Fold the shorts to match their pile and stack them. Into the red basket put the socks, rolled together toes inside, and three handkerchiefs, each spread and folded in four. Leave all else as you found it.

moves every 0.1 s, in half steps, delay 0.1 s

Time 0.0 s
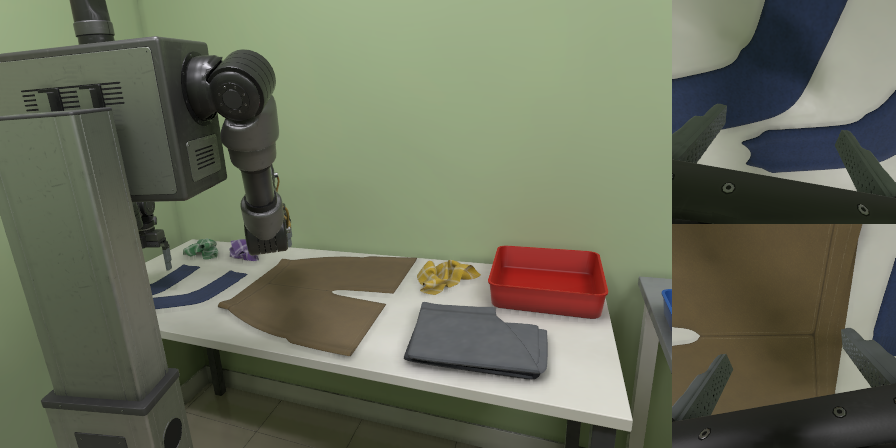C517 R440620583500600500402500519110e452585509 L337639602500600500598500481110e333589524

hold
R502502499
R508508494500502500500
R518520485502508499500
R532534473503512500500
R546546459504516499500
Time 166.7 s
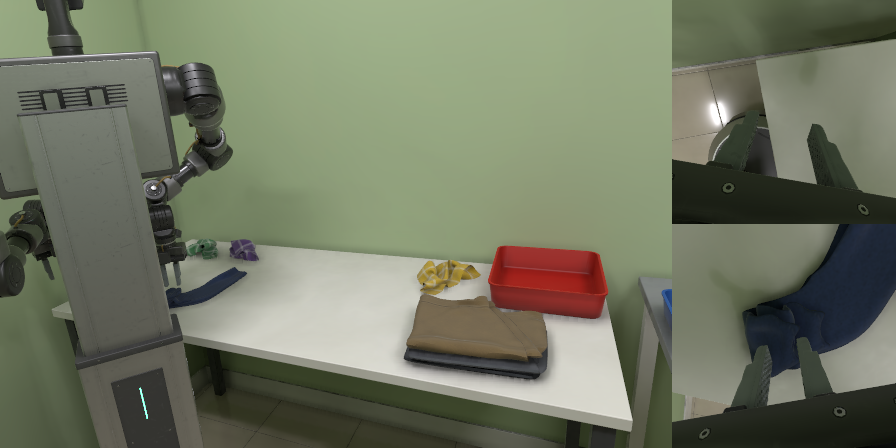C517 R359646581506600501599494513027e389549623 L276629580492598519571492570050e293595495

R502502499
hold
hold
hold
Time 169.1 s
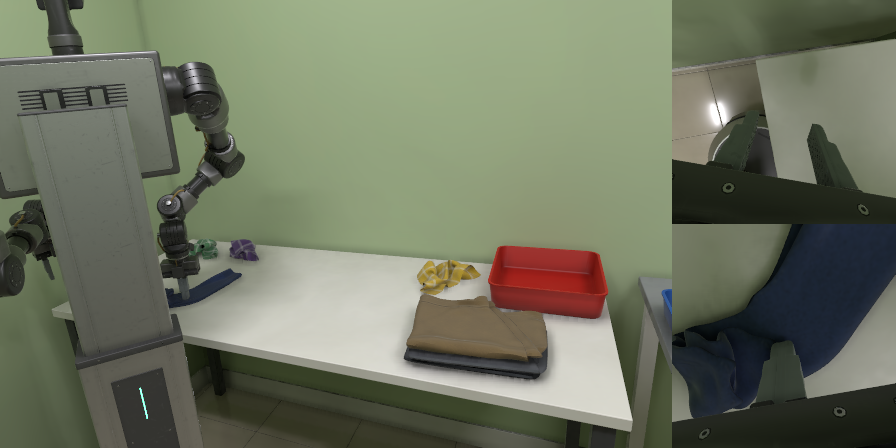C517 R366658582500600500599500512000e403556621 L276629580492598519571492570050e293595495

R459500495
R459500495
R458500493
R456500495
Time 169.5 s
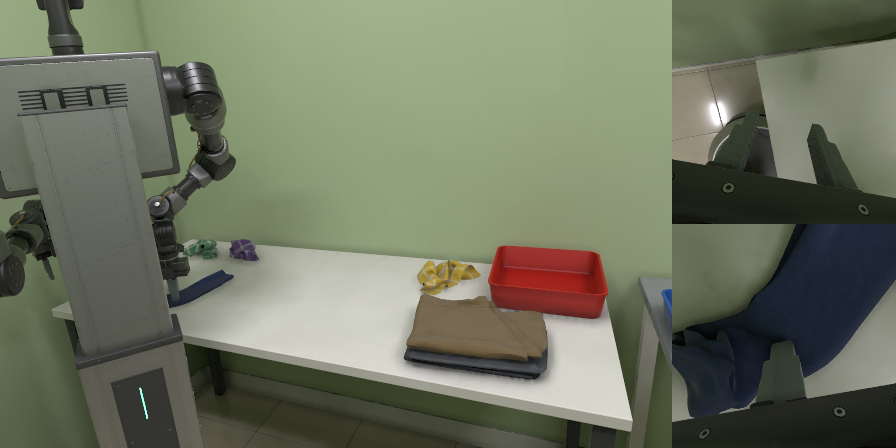C517 R358658581500600500599500512000e396557619 L276629580492598519571492570050e293595495

R456500495
R459500495
R475500495
hold
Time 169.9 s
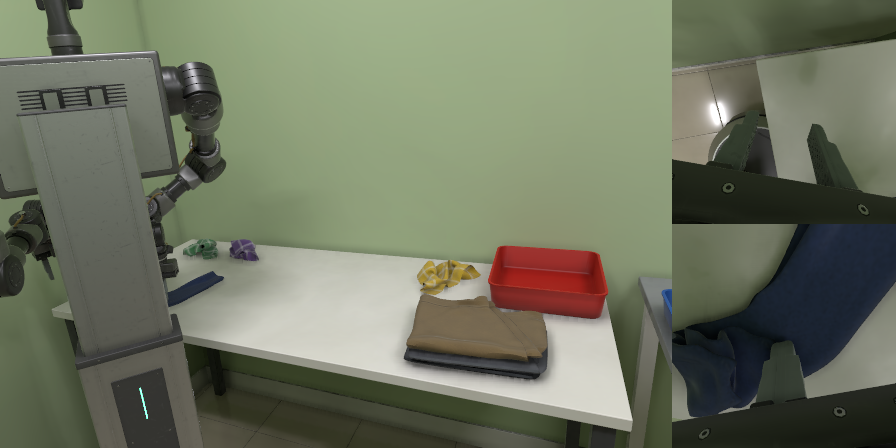C517 R350658580500600500599500512000e389557617 L276629580492598519571492570050e293595495

hold
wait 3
R501502502
hold
hold
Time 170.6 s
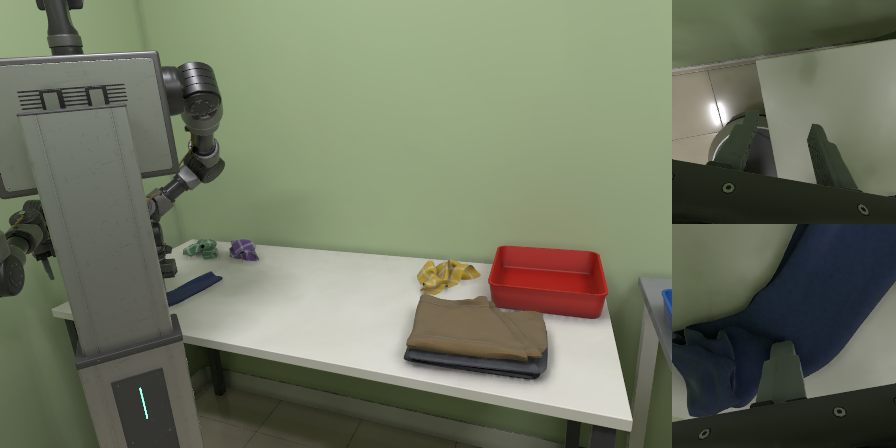C517 R350658580500600500599500512000e389557617 L276629580492598519571492570050e293595495

R501500502
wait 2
R505478503500510500500
R508456506500522500500
R511442509500528500500e512472524
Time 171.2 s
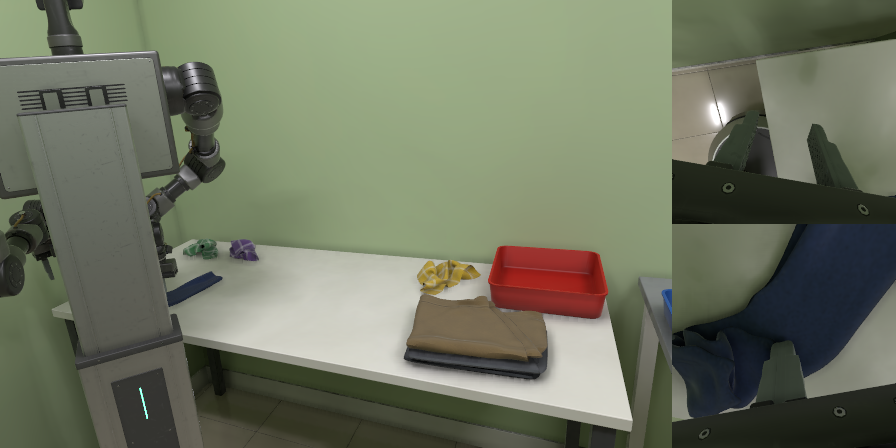C517 R351656580500600500600500508000e391556619 L276629580492598519571492570050e293595495

R512448508500526500500e507474520
R507466505500518500500
R501488502
R500498500
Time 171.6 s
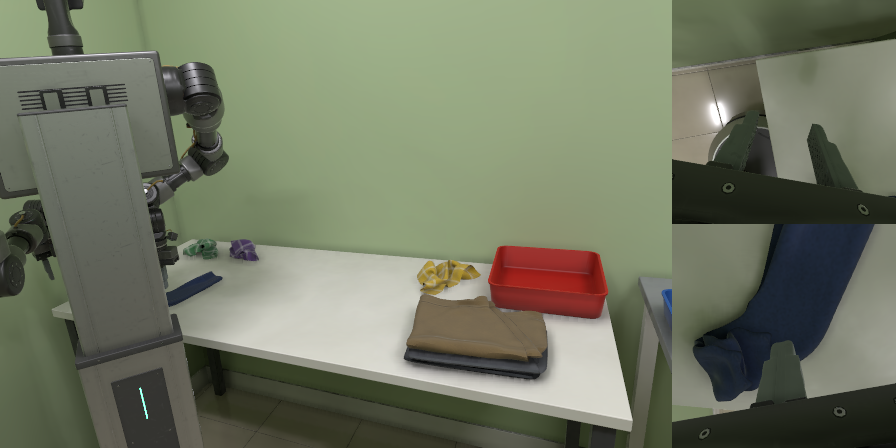C517 R353647582500600500600500494000e392552622 L276629580492598519571492570050e293595495

hold
hold
R508496509500514500540
R513492518500528500540
